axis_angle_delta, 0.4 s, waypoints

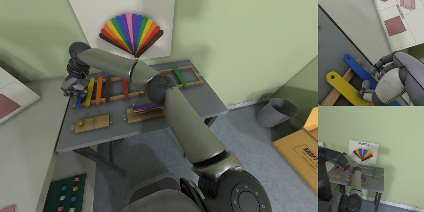R 553 184 21, 0 -1 -100, 13 99 -1, 8, tips 15 25 90, 15 52 92, 6 38 53, -8 35 48. Base. Camera 122 -25 389, 58 -21 -79, -34 -94 0

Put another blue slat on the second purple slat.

position: -4.2 -7.0 4.6; rotation: 0.00 -0.01 -1.00 23.4; gripper: 0.0; thumb: 0.0 0.4 -0.2; index: 0.1 -0.5 -0.2; middle: 0.0 0.0 0.0; ring: 0.0 0.1 -0.1
